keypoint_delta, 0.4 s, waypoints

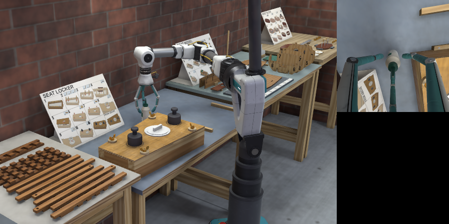R -112 874 2200, 0 100 0, 27 0 -96, 65, tips 0 -39 199, 33 19 200, -33 19 199. Base. Camera 971, 0 37 93, 100 -1 0

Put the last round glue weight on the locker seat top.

R500507500501501496498501504t500503500i497498500m502499500 B500500500
